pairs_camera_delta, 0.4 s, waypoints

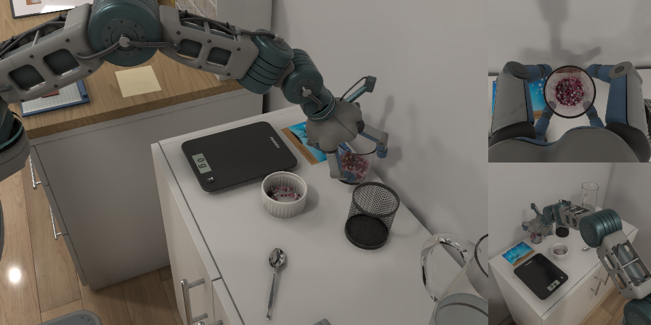R 228 -22 976, 53 47 71, -29 88 -36, 91, tips 0 -55 157, 55 0 157, 0 55 157, -55 0 157. Camera 709, 1 -73 -68

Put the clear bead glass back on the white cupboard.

position x=+0 y=-4 z=-4 grip=+3 thumb thumb_x=+0 thumb_y=-3 thumb_z=+0 index index_x=+4 index_y=+0 index_z=+0 middle middle_x=+0 middle_y=+4 middle_z=+0 ring ring_x=-4 ring_y=+0 ring_z=+0
